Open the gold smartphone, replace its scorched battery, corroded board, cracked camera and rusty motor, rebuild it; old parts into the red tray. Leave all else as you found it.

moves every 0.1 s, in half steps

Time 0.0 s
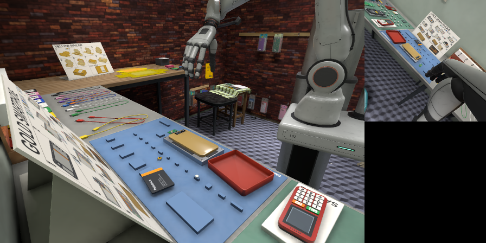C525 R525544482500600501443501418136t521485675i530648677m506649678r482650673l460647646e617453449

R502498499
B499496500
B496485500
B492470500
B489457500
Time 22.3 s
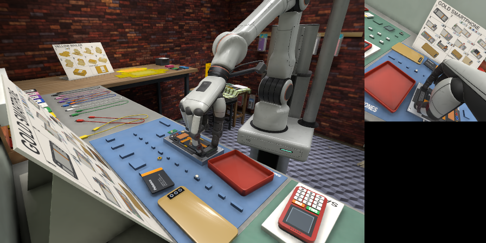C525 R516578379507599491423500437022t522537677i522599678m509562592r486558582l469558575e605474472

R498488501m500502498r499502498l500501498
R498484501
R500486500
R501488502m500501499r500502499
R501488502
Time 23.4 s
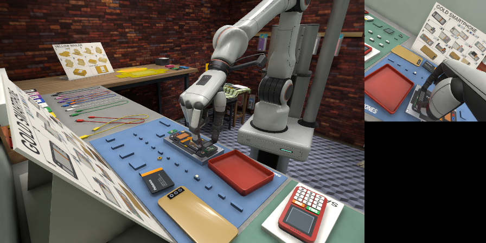C525 R516574379507599491423500437023t521537677i522600678m509564589r486561580l469559573e607474474

R483496499t502526493i502479495
R464494495t502523494i502482496
R442496492t502521494i502483496
R426500488t502519495i502484496
R414500487t501517496i501486497
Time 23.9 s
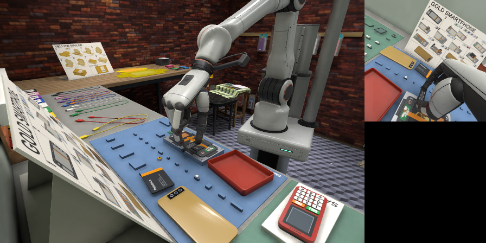C525 R502573376508599491423500437023t522539677i522601678m509564589r486561580l469559573e599474467

R410498485i501485497
R410498485
R409498483
R409500483t501516496i502486497
R413502485
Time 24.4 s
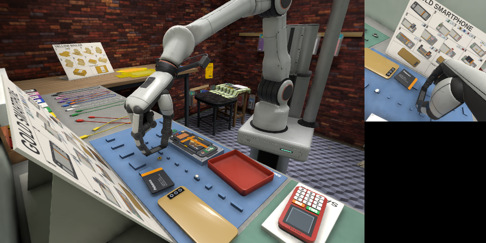C525 R477573372508599491423501436023t521539677i522601678m509564589r486561580l469559573e580478456

R423514487
R438526490
R464530495
R483528499
R497520500
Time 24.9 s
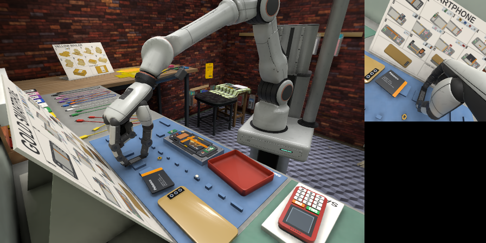C525 R465581370508599491423501437023t521539677i522601678m509564589r486561580l469559573e567484450

R503516500t501513497i501488498
Rt500508498i500493498r500501499l500500499
Rt500507499i500495499r500500499
Rl501500500
Rt501508498i501493499
Rt501509498i501492499l500500501
Rt501505498i501494499m500499504r500499502l501499502
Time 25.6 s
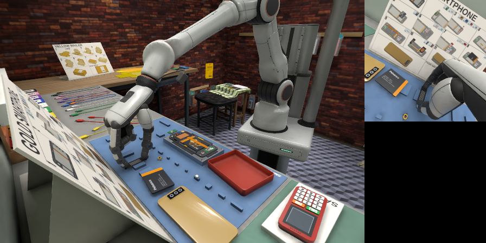C525 R465582370507599491422500437023t521539677i522602678m509564589r486561579l468559572e567484449

Rt500498499i500497499m500497510r500497509l502497508
Rt500494500i499499500m499500511l501498508
Rt500493500m500499511r500498510l500499505
Rt500493500m500500507r500499507l500499502
Rt500495500r500499504l500500502
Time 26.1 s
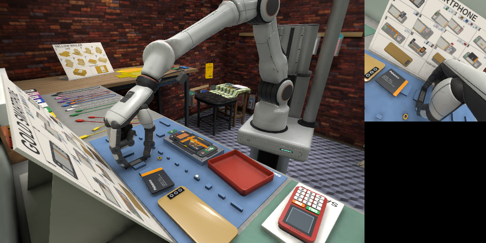C525 R465582370507599491422500437029t521531676i521601678m509562604r486557593l469556581e567484449

R501494502r500500502l500500502
R501488502t500500501l501500502
R501482502t500502501i500499500l501500502
R501482502t500502500
R501488502l500499502
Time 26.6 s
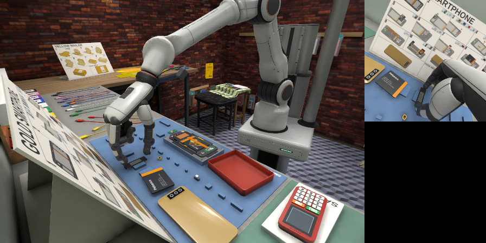C525 R465579370507599491422500437028t521532677i521601678m509562605r486557594l470556584e568484450

hold
hold
R501492502t500498500i500502500
R503484503
R511478509
R521476519
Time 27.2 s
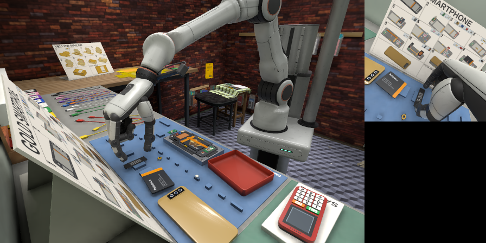C525 R466576370507599491422500437031t521530677i521603678m509562605r486557594l469555585e569483451

R539480535
R556490552
R564498561
R566500564
R569500565
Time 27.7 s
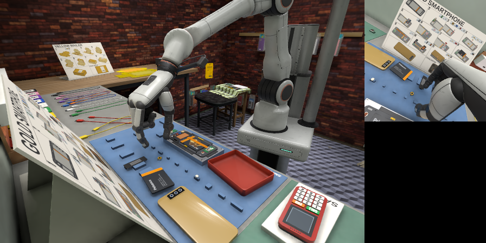C525 R480574384506599490422499437031t521530677i521603678m509562605r486557594l469555585e585476461

R569498565
R564500561
R556500552
R541500538
R528500526
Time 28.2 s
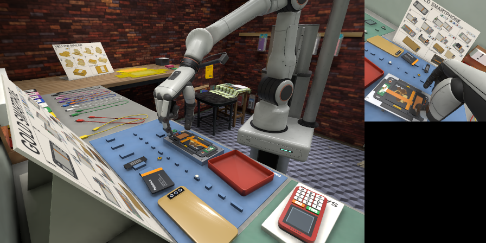C525 R496574399506599490422498437031t521530677i521603678m509562605r486557594l469555585e602474470

R513502512
R504502505
hold
hold
R500510500
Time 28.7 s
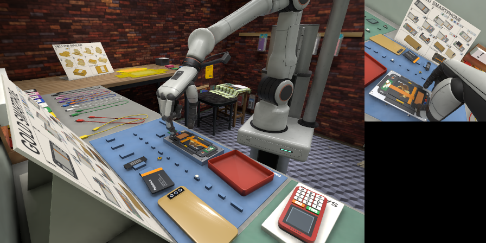C525 R498574400507599491422500437031t521530677i521603678m509562605r486557594l469555585e604474470

R500522500
R500522500
R501514502
hold
R501502502
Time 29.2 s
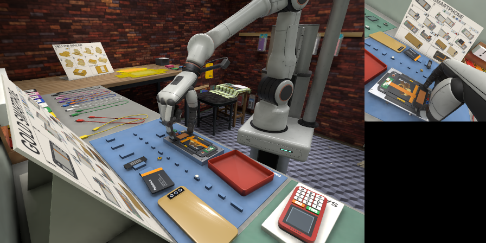C525 R498578400507599491422500437031t521531677i521603678m509562605r486557594l469555585e602474470

hold
hold
Rt500503500i500499500
Rt500505500
hold
Rt500505500
Rt500505500
Rt500506500
hold
Rt500507499
Rt500508499
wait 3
Rt500506500
